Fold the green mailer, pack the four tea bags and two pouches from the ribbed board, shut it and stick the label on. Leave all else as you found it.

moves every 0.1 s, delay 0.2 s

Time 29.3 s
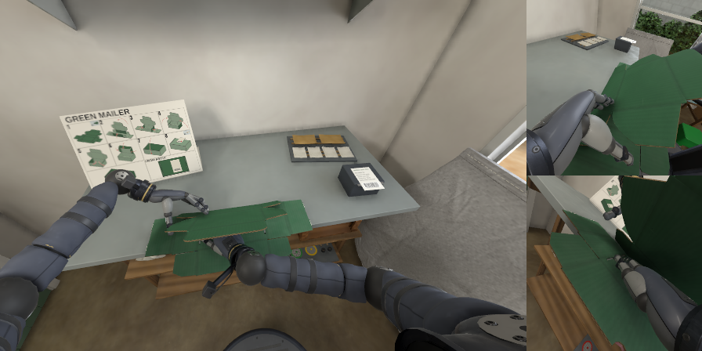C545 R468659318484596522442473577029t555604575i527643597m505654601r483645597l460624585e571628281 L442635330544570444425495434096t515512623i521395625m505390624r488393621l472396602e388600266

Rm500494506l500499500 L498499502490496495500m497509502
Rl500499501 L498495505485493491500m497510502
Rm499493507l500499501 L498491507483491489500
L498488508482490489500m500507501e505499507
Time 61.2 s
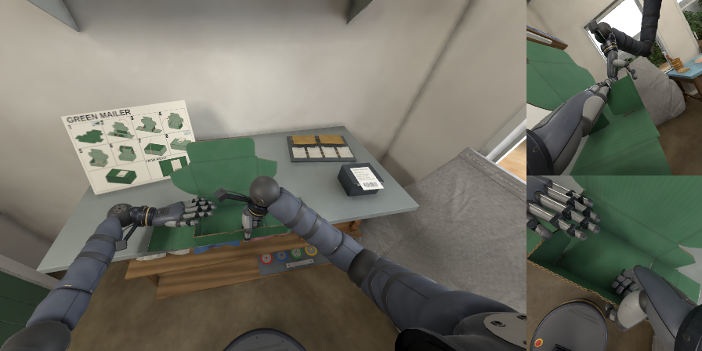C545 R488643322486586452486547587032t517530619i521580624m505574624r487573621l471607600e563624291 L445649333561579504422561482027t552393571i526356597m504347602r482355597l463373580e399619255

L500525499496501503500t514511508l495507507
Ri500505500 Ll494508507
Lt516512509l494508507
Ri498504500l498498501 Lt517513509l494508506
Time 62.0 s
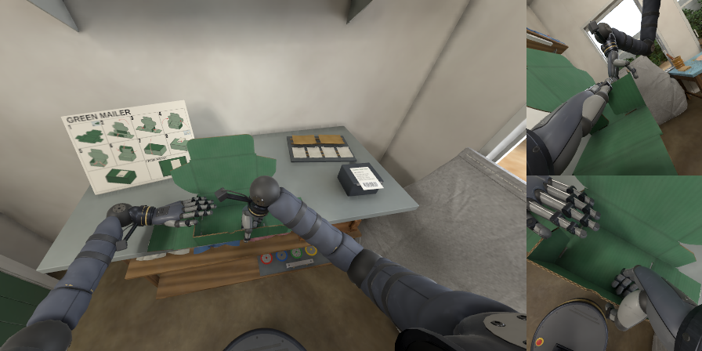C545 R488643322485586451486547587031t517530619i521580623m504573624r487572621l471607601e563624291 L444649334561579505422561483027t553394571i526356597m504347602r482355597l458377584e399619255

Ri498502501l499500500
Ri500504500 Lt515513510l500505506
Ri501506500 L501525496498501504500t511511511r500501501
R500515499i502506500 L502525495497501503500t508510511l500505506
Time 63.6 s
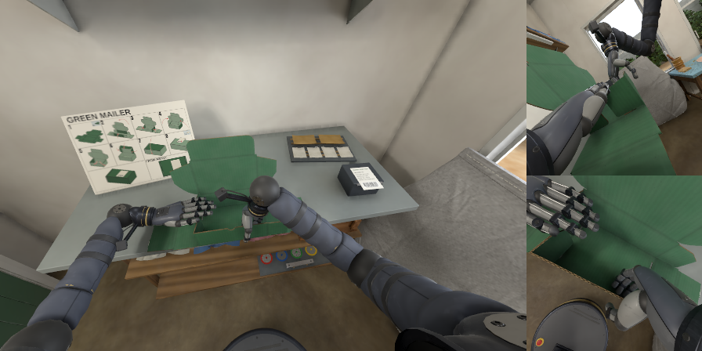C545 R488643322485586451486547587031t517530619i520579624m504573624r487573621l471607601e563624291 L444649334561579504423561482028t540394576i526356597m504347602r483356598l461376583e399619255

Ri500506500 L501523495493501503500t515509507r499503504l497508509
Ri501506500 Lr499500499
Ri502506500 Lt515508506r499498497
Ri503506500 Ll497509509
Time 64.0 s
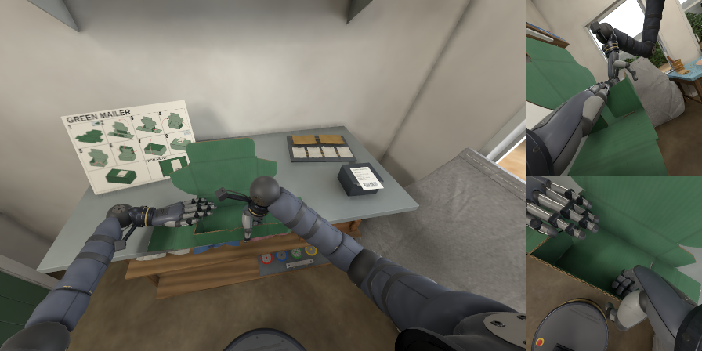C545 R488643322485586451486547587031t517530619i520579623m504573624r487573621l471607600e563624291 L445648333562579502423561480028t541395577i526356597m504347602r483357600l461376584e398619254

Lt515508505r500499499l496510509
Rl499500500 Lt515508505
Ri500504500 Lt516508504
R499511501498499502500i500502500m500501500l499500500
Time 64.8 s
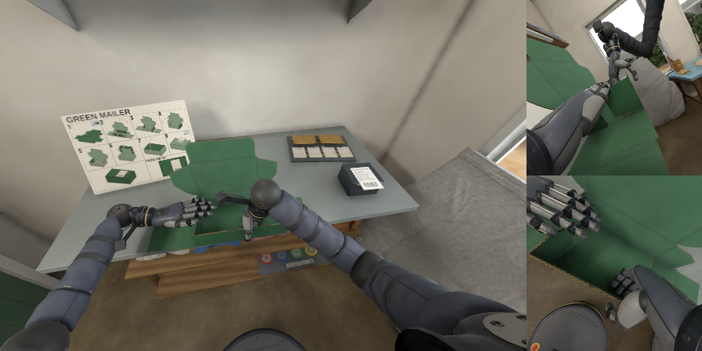C545 R488643321484590459485539591032t517530619i522581623m505573624r487572621l471607601e566625288 L445648332562579501423561480028t546395575i526356597m504347602r482355598l461377584e398619254

R502450502518500504500t499481505i499509502m500512501r500514501l500498502
R514459508512501509500t499483504i499503501m499510501 Lt509506505
R532479516505502517500t499490502 Ll496510510
R546496520500501522500t499495500i500498500 Lt508506506
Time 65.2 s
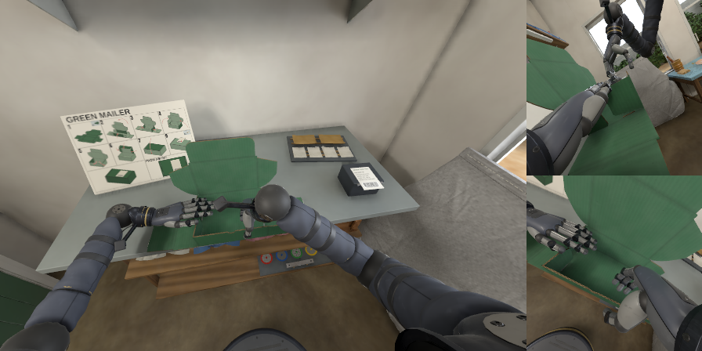C545 R489625322477596485483511598059t516514623i522590625m505585625r487586622l472606601e570623291 L445648332561579502423560481027t548394573i526356597m504347602r482355598l460376584e398619254

R550503522499501524500t500497500i500499501e570498450 Lt508506506l496511510
R549506522498501524500e563492447 Lt507506506l496511510
R546507523498501524500l500499500 Ll497510510
R539510526498502524500l500498501 Lt507505506
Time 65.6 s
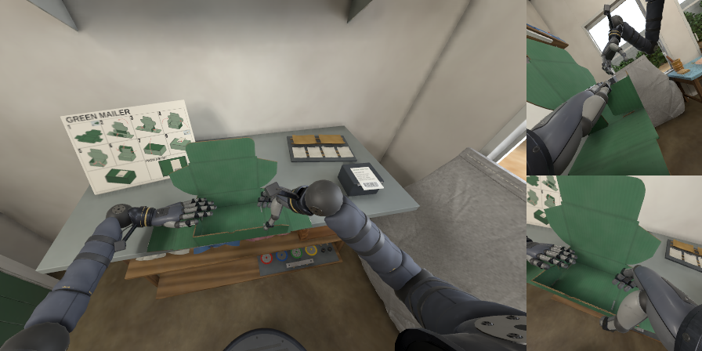C545 R507622330447584487483504598067t515506624i521588625m504588625r487588622l472604603e597622271 L445649332561579502423560481027t547394573i526356597m504347602r482355598l460378585e398619253

R531515530497502524500l500497502 Lt507505506l497510510
R522520536496501524500l500498501 Lt507505506
R514524540496501524500l500497501 Lt507505506
R507526545496501523500l500496502e469521510 Lt507506506
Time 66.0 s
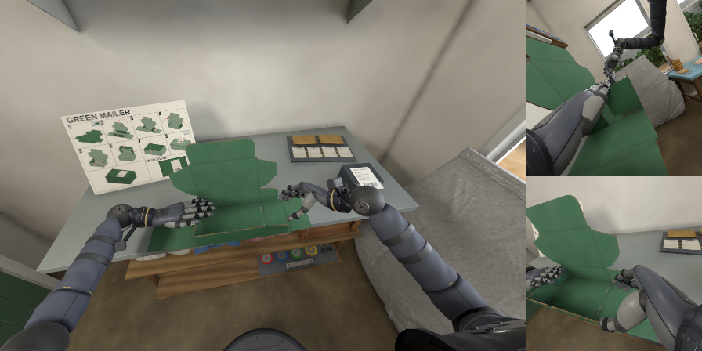C545 R523625340421560486483502599067t515506624i521588626m504588625r487588622l472600605e606620259 L445649332561579502423560482027t545393574i526356597m504347602r482355598l460377585e398619254

R502527549496501521500l500496502 Lt508506506
R493522553497501514500l500496502
R484514556l500495502 Lt511507506
R480509554500500499500 Lt511507506
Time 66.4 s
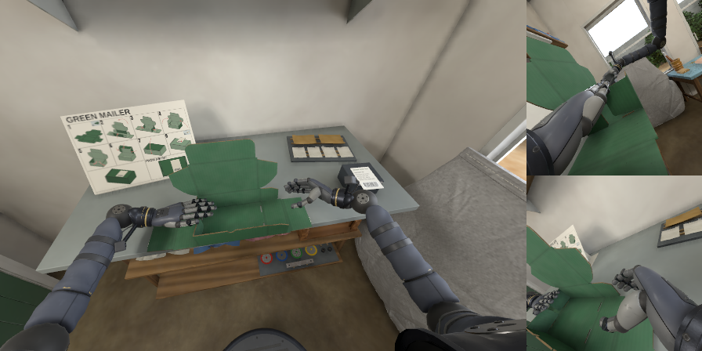C545 R526634359406530484484501599067t515505624i521588626m504588625r487588622l472595607e591627269 L445648332561579503422560482026t544393574i526356597m504347602r482355598l460377585e398619253

R481508549500500496500 Lt512508506l497510509
R487506533
R494504515 Ll497510509
Lt512508506
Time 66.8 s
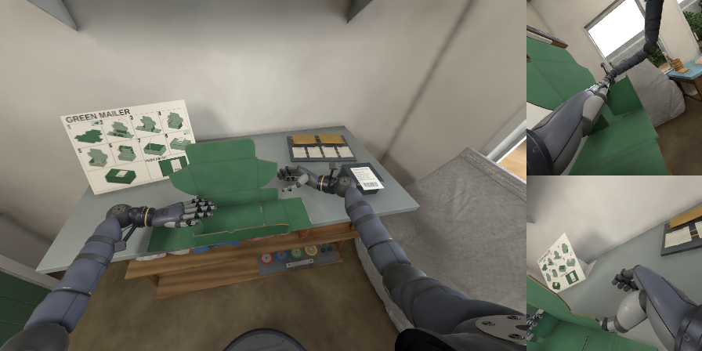C545 R519636380406530484483501599067t515505624i521588626m504588625r487589622l472591609e580623287 L445648332561579503423561482027t545393574i526356597m504347602r482355598l460378586e398619253

Lt510507507
Lt511507506
hold
R499503503 Lt510506506
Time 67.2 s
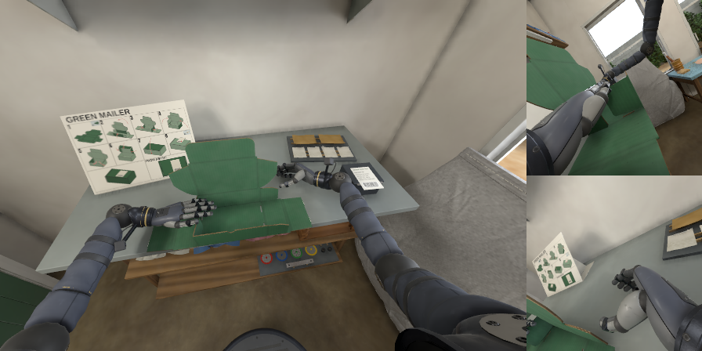C545 R518637381406530484484501599067t515505624i521588626m504588625r487589622l472591609e579622287 L445648332561579502423561481027t546394574i526356597m504347602r482355598l460378586e398619254

R498504505 Lt509506506
R498505506
Lt508506506
hold
hold
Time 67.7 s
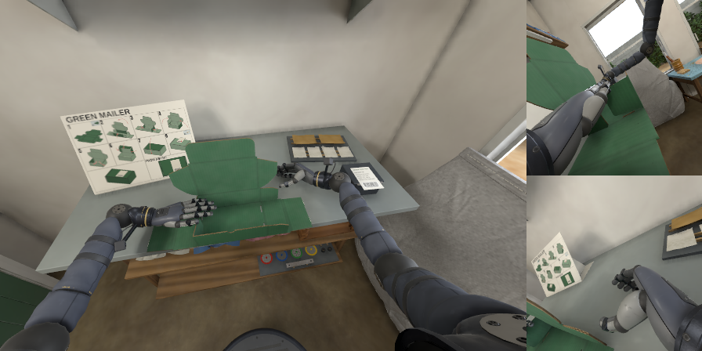C545 R518637382406531484484501599067t515505624i521588626m504588625r487589622l472591609e579622288 L445648332561579502423561481027t545394574i526356597m504347602r482355598l460378586e398619253

R490500490500500503500t500506500i500496500m500495500r500495500l500494501
R482497477500500506500 Lt509506506
R484498467500500506500i500496500m500495500r500495500l500495500
R491500464500500505500t500505500i500496500m500495500r500495500l500497500 Lt510506506
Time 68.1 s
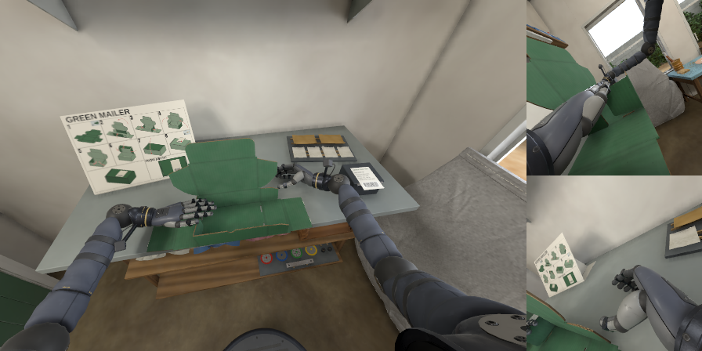C545 R514636376405526484484500599060t515510624i521585626m504584625r487585622l473586610e579625282 L445648332561579502423561481027t545393574i526356597m504347602r482355598l460378586e398619253

R489503466499500501500t500504500i500496500m500495500r500495500l500496500
R482503472500500498500t500504500i500495500m500495500r500495500l500496500 Lt511507505
R474503486500500497500t499503500i500495500m500495500r500495500l500496500 Lt513508506l496509508
R470503499t499503500i500495500m500495500r500495500l500496500 Lt510506505
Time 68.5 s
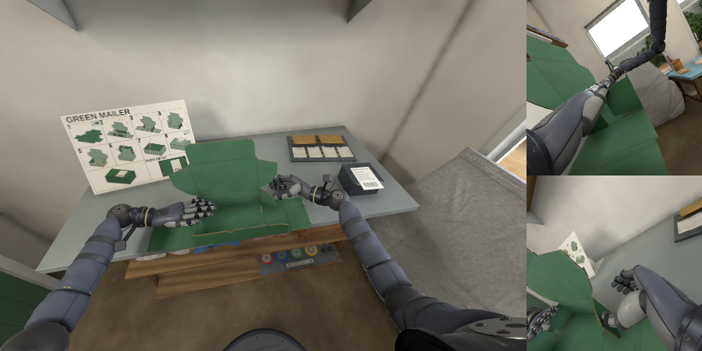C545 R509636361404524485484499599047t516517624i521580626m504578625r487579622l473581610e582631269 L445648332561579502423560481026t544393574i526356597m504347602r482355598l460378586e398619253

R468502505i500494500m500495500r500495500l500496500 Lt512507506
R469503504t501503500i500494500m500495500r500495500l500496500 Lt512508506l496509508
R472502503t501504500i500494500m500495500r500495500l500496500 Ll496509509
R476502501t501498500i500494500m500495500r500495500l500496500 Lt512508506
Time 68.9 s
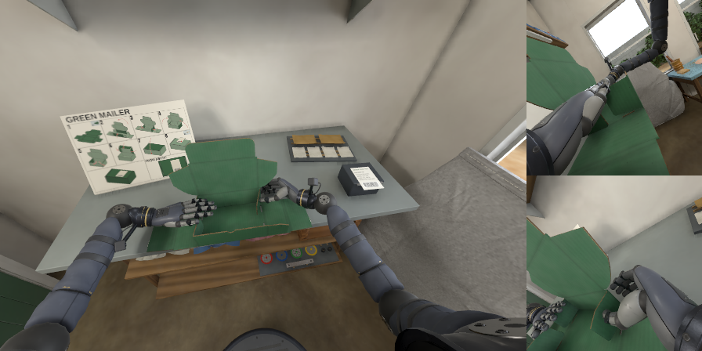C545 R497636360405526485484500599038t514520624i521573626m504572625r487573622l473576609e577632271 L445648332561579502423560481027t545393574i526356597m504347602r482355598l460378586e398619253

R485502501i500494500m500495500r500495500l500496500 Lt514508506l496509509
R494503503t500498500i500494500m500495500r500495500l500496500 Lt513508506l496509509
Ri500494500m500495500r500495500l500495500
Ri500494499m500495500r500495500l500495500 Lt512508506l496509509
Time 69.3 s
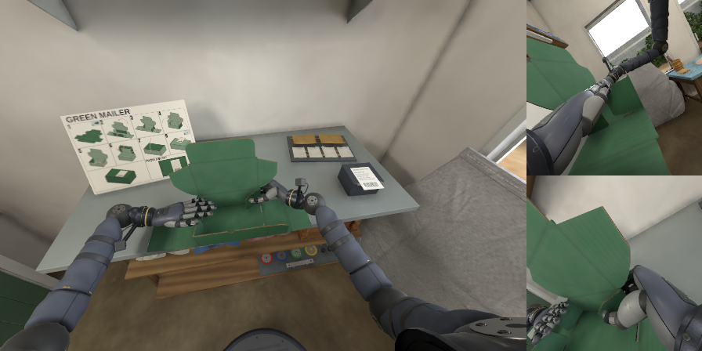C545 R491636360405526485484500599033t515518624i521565626m504566625r487566622l473571609e573632271 L445648332561579502423561481027t548393574i526356597m504347602r482355598l460377585e398619254

Ri500494499m500495500r500494500l500495500 Lt513509506l496509509
Ri500495500m500495500r500494500l500495500 Lt512509507
Ri500496500m500495500r500494500l500494500 Lt512509507
Ri500496500m500495500r500494500l500494500
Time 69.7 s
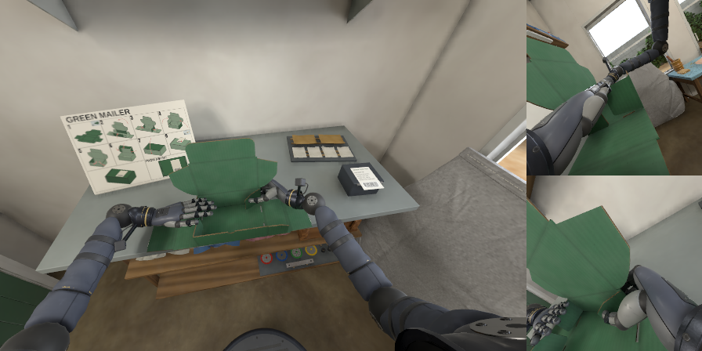C545 R491636360405526485484500599026t515517624i521558625m504559625r487559622l473564610e573632272 L445648332561579502423561481027t549394573i526356597m504347602r482355598l460376584e398619254

Rm500495500r500494500l500494500 Lt511508507
Rt500504500i500499500m500499500l500493500 Lt510508507l496510510
R498502502t500510499i500498499m500499499r500498499l500494500
Rt501515498i499495498m500498498r500497499 Lt510508508
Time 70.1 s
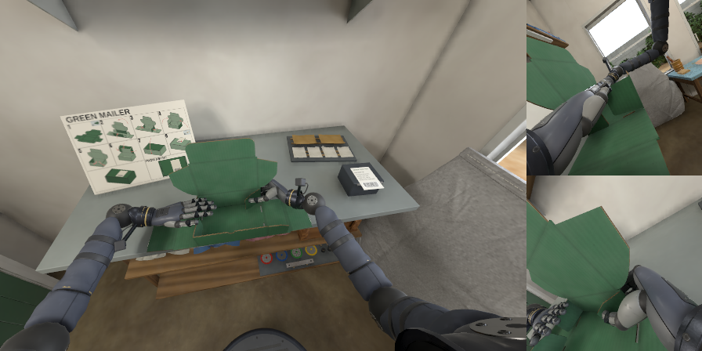C545 R491636360405526485484500599023t515517624i521556626m504555626r487554623l472557610e573632272 L445648332561579502423561481027t549394574i526356597m504347602r482355598l460376584e398619254

Rt501516497i499492497m501496498r501496498 Lt510508508
Rt501510498m501496498r501495498l501498499
Rt500508498i500490497m500493498l501498499 Lt511509507
Rt500506499m500493498
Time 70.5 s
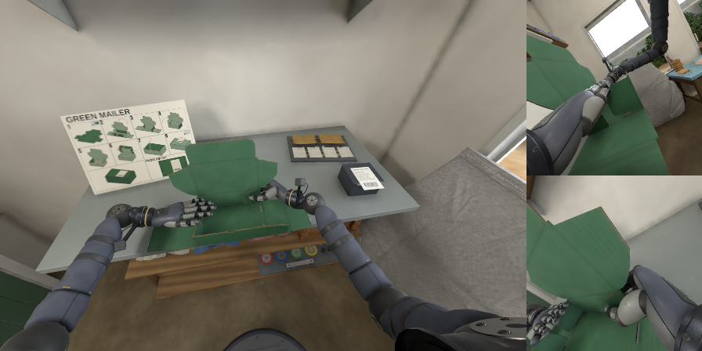C545 R491636360405526485484499599006t516532622i520553624m504554624r487552622l472553609e573632271 L445648332561579502423561481027t547393574i526356597m504347602r482355598l460376584e398619253

R499502503t500506499i500491498 Lt513510507l495510509
Rt500508499i499491498m501494499r501497499 Lt515510507
Ri499491497m500494498 Lt514509507l495511509
Rm500494498
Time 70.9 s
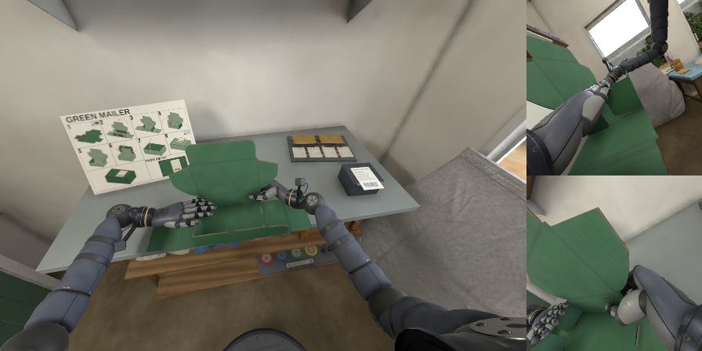C545 R491636360405526485484500599004t516531623i521551625m504551625r488551621l473551609e573632272 L445648332561579502423561481028t546394574i526356597m504347602r482355598l460378586e398619253

Ri499491496 Lt512508507
Rr500498499
Rt500504499i499496499m500497499r500499499 Ll494507507
Rt500499500i500501500m500501500r500501500
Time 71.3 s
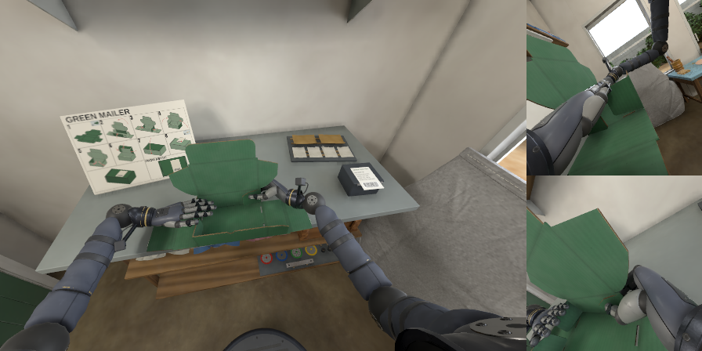C545 R491636360404526485485500599004t515531624i522550625m504550625r488550621l473551609e573632272 L445648332561579502423561481027t547394574i526356597m504347602r482355598l461380587e398619253

Rt500498500i500502500m500502500r500502500l500502500 Lt512509507l495508507
Rt500497500i501505501m500503500r500503500l500503500
Rt500496500i500504500m500504500r500504500l500505500
Rt500492500i500515501m500511500r500513500l499513500 Ll496509508
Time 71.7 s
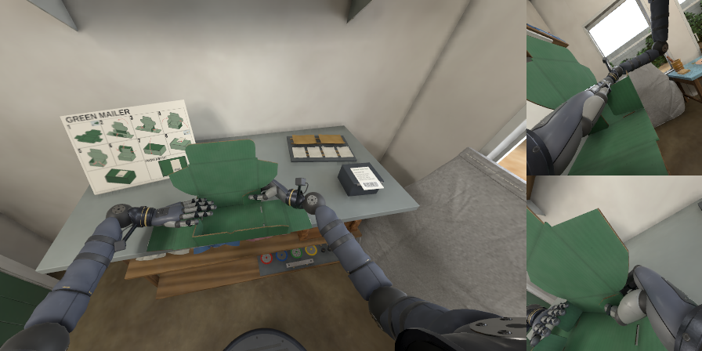C545 R491636360405526485484500599009t515529624i522554626m504553626r488552621l473553609e573632272 L445648332561579502423561481027t547394574i526356597m504347602r482355598l460378586e398619253

Rt500483500i500522500m500523499r500517500l499519501 Ll496508508
Rt500473499i500523499m500521499r500526500l499526501 Lt511508507l497508508
Rt500473498i499517498m500520499r500520501l500519500
Rt500480497i499509499l501512499 Lt510508507
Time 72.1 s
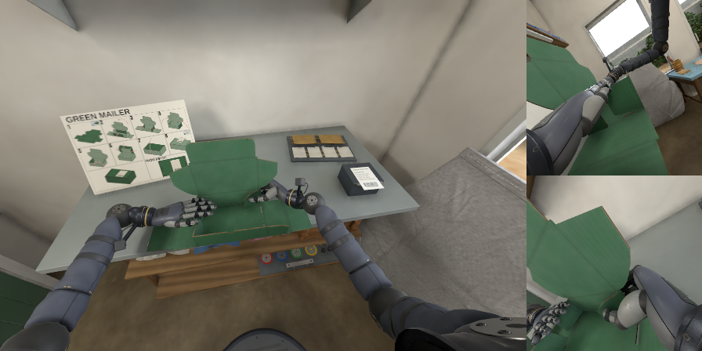C545 R491636360405526485484500599048t515511624i522575626m503573625r488572621l472574610e573632272 L445648332561579502423560481028t547394574i526356597m504347602r482355598l459377584e398619254

Rt501499500r500505500l501505499
Rt500508502
Rt497510502l500501500 Ll498510510
Rt500507501
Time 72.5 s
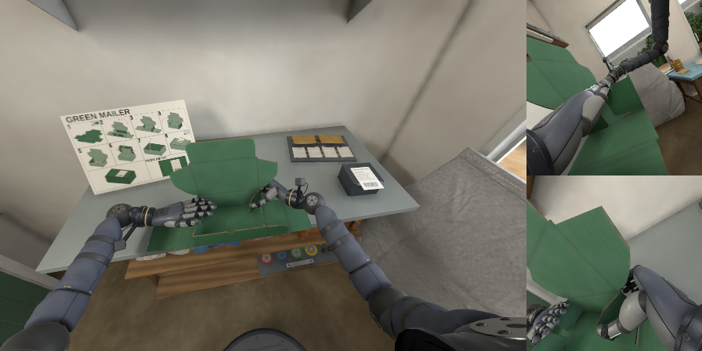C545 R491636360405526485484500599071t516498623i521584625m503584625r488584622l473586609e573632272 L445648332561579502423560481028t547394574i526356597m504347602r482355598l459377585e398619254

Rt501505500 Lt510507507
Rt502504500 Ll498510510
hold
hold
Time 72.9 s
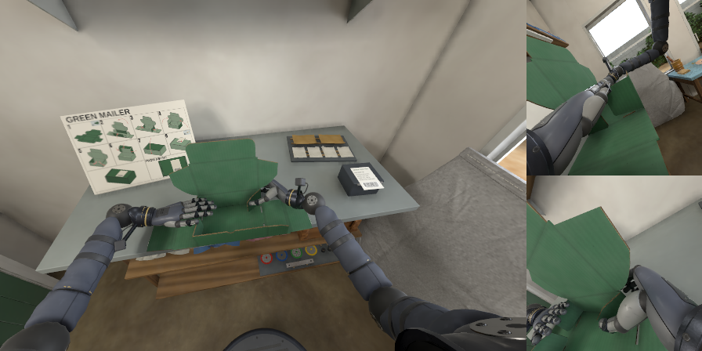C545 R491636360405526485484500599064t515505624i521584625m503584625r488585622l473587609e573632272 L445648332561579502423561481027t546394575i526356597m504347602r482355598l460377585e398619254

R506502503 Lt511508506
R517502504t500500501 Lt512508505
R527503506
R532503506t500498500 Lt514508505
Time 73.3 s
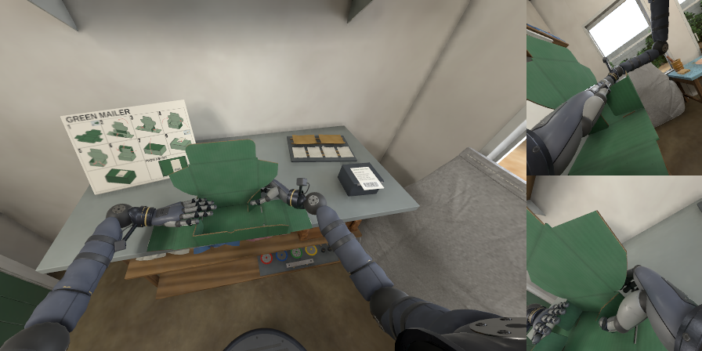C545 R494636360405526485484500599064t515505624i521584625m503585625r488585622l473587609e575632271 L445648332561579502423561481027t545394575i526356597m504347602r482355598l460377585e398619254

R540503499
R550502488t500501499
R553502471t500504500
R547502455t500505500 Lt512507506
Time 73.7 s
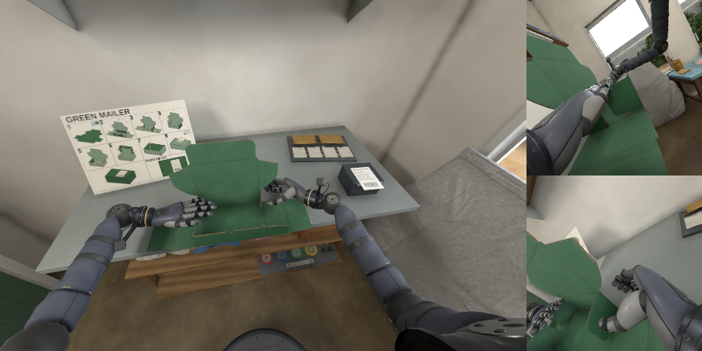C545 R512636358405526485485500599065t515504624i521584625m503585625r488585622l473587609e585630266 L445648332561579502423561481028t547394574i526356597m504347602r482355598l461377585e398619253

R534502443
R522502435
R515502432 Lt512508505
R512502432 Lt512508505
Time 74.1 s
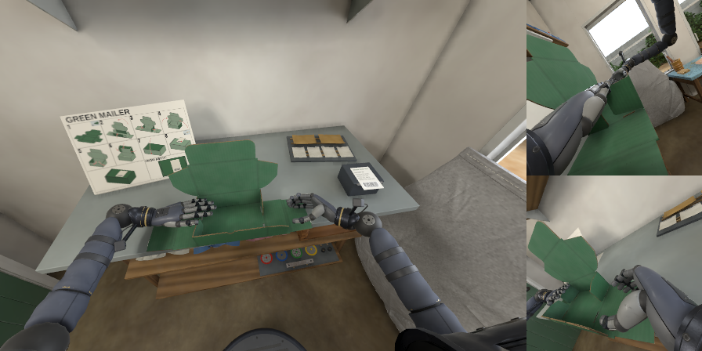C545 R529636334405526486485500599060t515509624i521584625m503585625r488585622l473587609e598628240 L445648332561579502423561481027t548393573i526356597m504347602r482355598l461377585e398619254

R499501444 Lt514509506l497510509
R480501462 Lt513509507
R476501481 Lt511509508
R486502495
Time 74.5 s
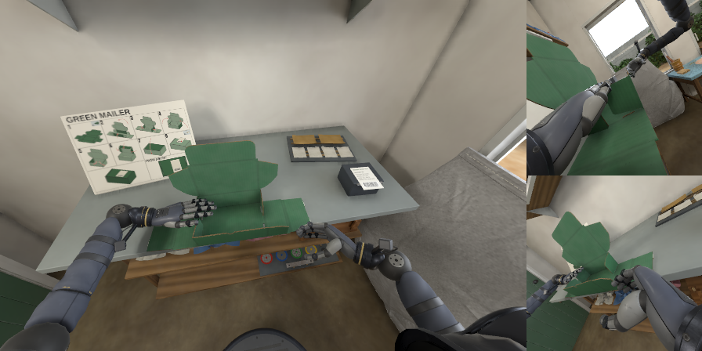C545 R529636309405526485485499599060t515509624i521584625m503585625r488585622l473587609e599622217 L445648332561579502423560481027t550394572i526356597m504347602r482355598l461379587e398619254

Lt510509508
R499502503 Lt510509509
Lt510510509l496508508
hold
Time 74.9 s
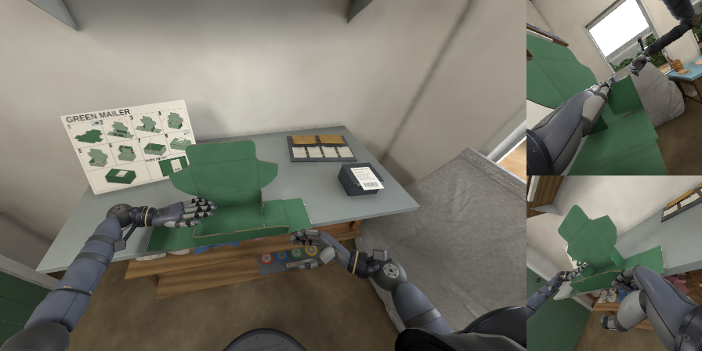C545 R526636307405526485484500599060t515509624i521584625m503585625r488585622l473587609e598622215 L445648332561579502423560481027t550394573i526356597m504347602r482355598l461379587e398619254

R498501503 Lt511510509l496508507
R498500503 Lt513509507l497508508
Lt512509507
Lt513509507
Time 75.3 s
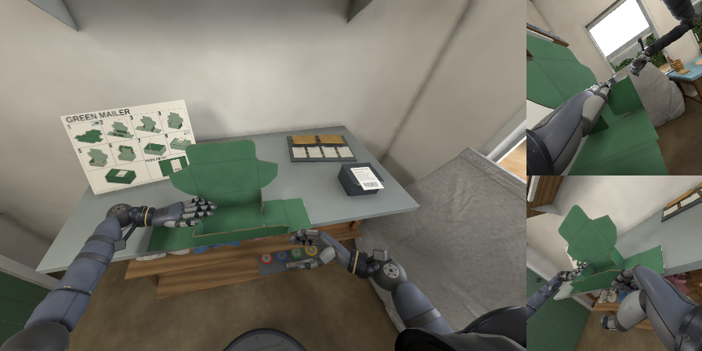C545 R525636307405526485484500599060t515509624i521584625m503585625r488585622l473587609e598622215 L445648332561579501423561480028t548394575i526356597m504347602r482355598l461378586e398619254

hold
hold
R490501518500501500500t500505500i500495500m501495500r499495500l500495500 Lt514511507l496509509
R481501533
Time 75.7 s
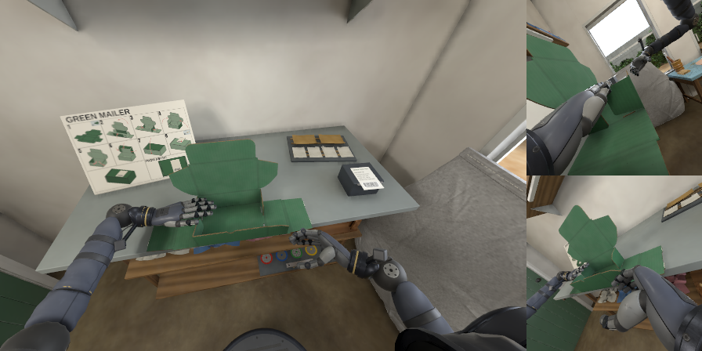C545 R525636307405526485484500599060t515509624i521584625m503585625r488585622l473587609e598622215 L445648332561579501423560480027t548394574i526356597m504347602r482355598l460376584e398619254

R477501538t500505500i500495500r500495500l500496500 Lt515511507
R476502536t499504500i500495500m500496500r500495500l500496500 Lt518512506
R473501531t499504500i500495500m500496501r500495500l500496500 Lt515510506
R471501525t500504500i500495500m500496501r500495500l500496500 Lt516511506l496510509
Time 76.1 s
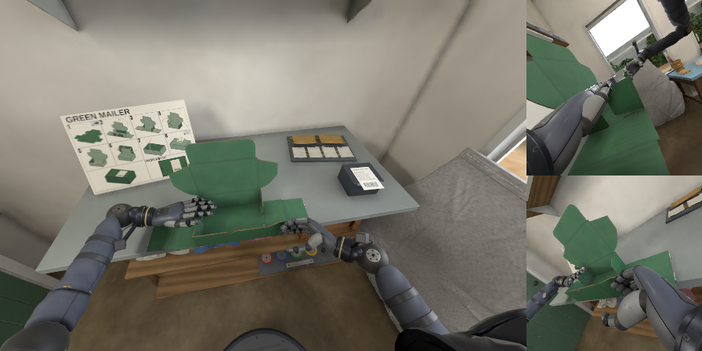C545 R517636320404525485485499599048t515514624i521578625m504578625r487579622l473581609e595628229 L445648332561579501423561480029t549395574i526356597m504347602r482355598l460376584e398619253

R468501513t500504500i500496500m500496500r500495500l500496500 Lt516511506
R466501502t500504500i500497501m500495500r500495500l500496500 Lt515510506
R465501497t500504500i500497501m500495500r500495500l500496500 Lt510507507l497509509
R468501497t500504500i500496500m500495500r500495500l500496500 Lt507506508l497509509
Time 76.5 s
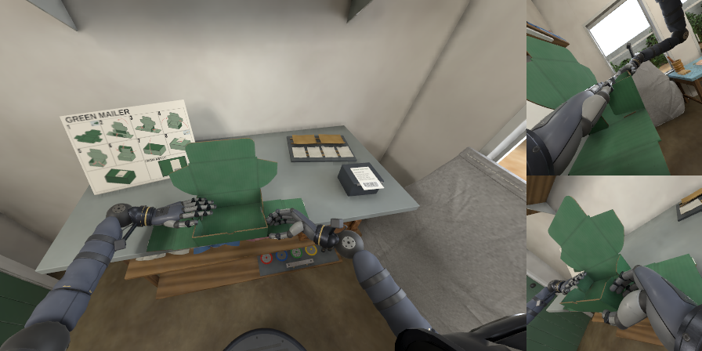C545 R504636325404525486485499599037t515519624i521570625m504573625r487572622l473575609e588632237 L445648332562579501423560480030t552396573i526356597m504347602r482355598l460378586e398619254

R480501499t500505500i501500500m500495500r500495500l500495500 Lt509508508l497509509
R492502501t500505500m500495500r500495500l500496500 Lt504507508l497509508
Rt500505500i500502500m500495500r500494500l500495500 Lt505507508
Rt500505500m500501500r500494500l500495500 Lt507508508
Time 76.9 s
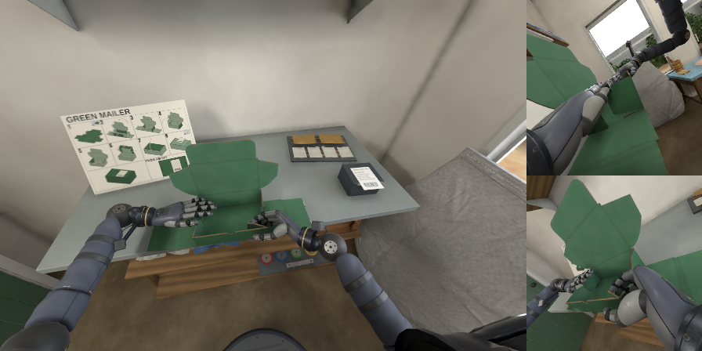C545 R496635324404526486485499599028t515525624i521569626m504567626r487566622l473570609e584634238 L445648332561579501423561481028t549394574i526356597m504347602r482355598l460378586e398619254

Rt500505500r500494500l500495500 Ll497508508
Rt500505500r500499499l500495500
Rt500505500l500495500 Ll498508508
Rt500505500l500495500 Lt511508507l498509509
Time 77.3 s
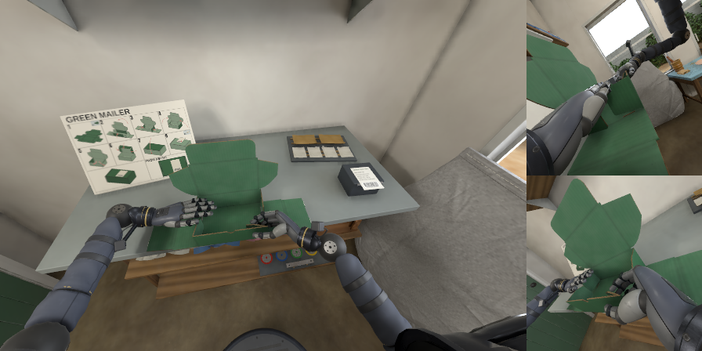C545 R496636324404526486485499599023t515531625i521570626m504568626r487561622l473563609e584634238 L445648332561579502423560481027t546394575i526356597m504347602r482355598l460377585e398619254

Rt500505500l500495500
Rt500501500i500498500m500499500l499501500
Rt500506498i500496499m500498499l500506500
Rt501511496i500493499m500496499 Lt512508506
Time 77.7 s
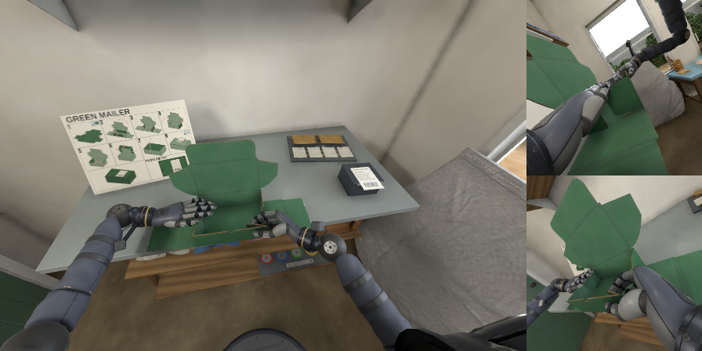C545 R496636324404526486485499599019t515534625i521569626m504568626r487563622l473558609e584634238 L445648332561579502423560481027t546394575i526356597m504347602r482355598l460377585e398619254

Rt501514495i500493498m500496499 Lt511508506
Lt512508506
Rt501512496i500496499m500497499l500499500 Lt512507506
Rr500499500 Lt512506505
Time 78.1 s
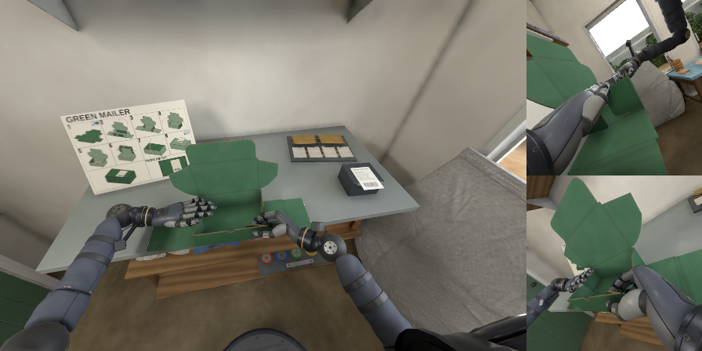C545 R496636324404526486485499599010t516538623i521563624m504564624r487562621l473565609e584634238 L445649332561579502423560481028t543394575i526356597m504347602r482355598l461377585e398619254

Lt514507505
Ri500498500l500499500 Lt513506505
Rr500499500 Lt515507504
Ri500498499m500499500l500499500 Ll496509509
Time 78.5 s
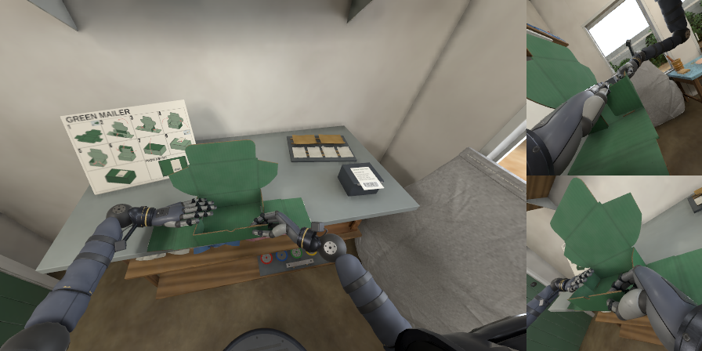C545 R496636324404526486485499599006t516540623i521562624m504562624r487561621l473563609e584634238 L445649332561579502423560481027t543393575i526356597m504347602r482355598l461377585e398619254

Ri500497499 Lt514507504
Rt501510497r500499500l500499500 Lt516507504
Ri500498500 Lt517508504
R499501504t501513495i500497499m500498500r500498500 Lt516507504
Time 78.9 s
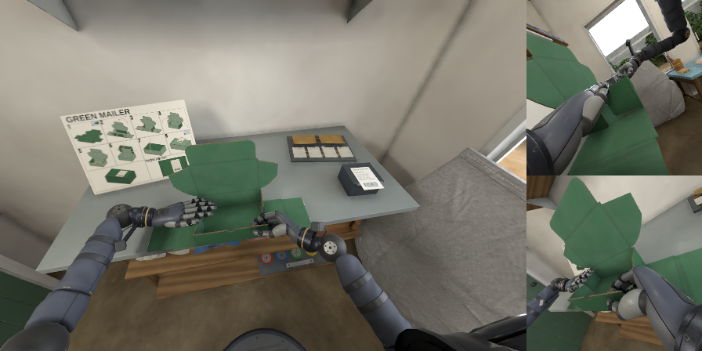C545 R496636324404526486485499599006t515540623i521561624m504561624r487561621l473562609e584634238 L445649332561579502423560481027t543393575i526356597m504347602r482355598l461376584e398619253

R498501500499503499500t502517493i500495498m500497499 Lt516508504l496510510
R497501497499505500500t502518493i499494498r501497499 Lt517508504
R497501498500504500500i499493498m500496499r501496498l500499500
Rm500495498r501494498 Lt515508504
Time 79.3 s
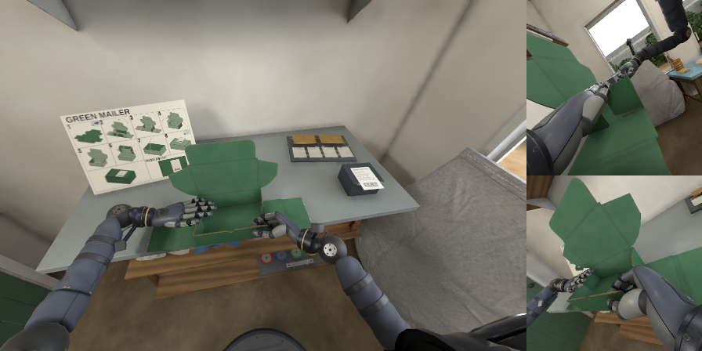C545 R496636323404526489489500599004t515542623i521561624m504562624r487562622l473562609e583634235 L445649332561579502423560481027t546394574i526356597m504347602r482355598l461376584e398619253

Rm500494498r500495498l500498499 Lt514508505
R497502502 Ll495510510
Rt502512496i500495499m500496499r500496499l500499500
Rt501504499i500499500m500499500r501499500l500500501 Lt512507505
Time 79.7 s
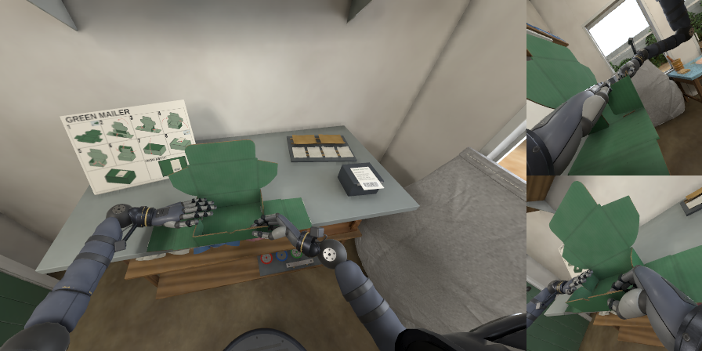C545 R496636322404526491490499600004t515542623i520560624m504562624r487562622l472562609e582634233 L445648332561579502423560481028t548394573i526356597m504347602r482355598l460376584e398619253

Rt500499500i500501500m500501500r501501500l500501500 Lt511507506l496510509
Rt500498500i500503500m500503500r500502500l500503500
Rt500497500i500504500m500504500r500503500 Lt510507506l496510509
Rt500495500i500505500m500505500r500505500l500506500 Lt508506506l496510510
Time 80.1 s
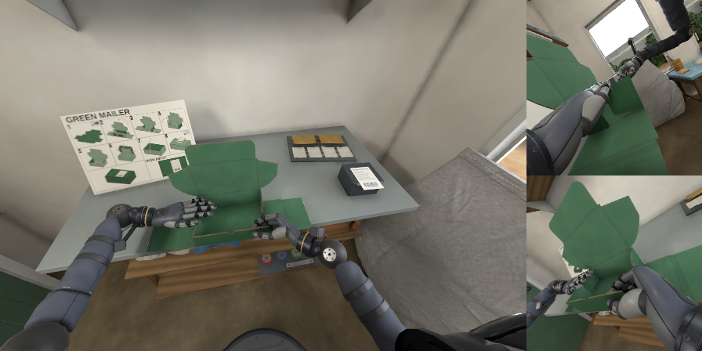C545 R495636322404526491490499600008t514540624i521562624m504563625r488564622l472563609e582634234 L445648332561579502423560481027t548394573i526356597m504347602r482355598l460378585e398619253

Rt500483501i500513501m500512501r500509499l500511500 Lt508506507
Rt501483501i500512501r500511499l500510500 Lt507506507l497510510
Ri500509500m500508500r500507500l500507500 Lt506505507
Rt500494500i500504500 Lt507506507
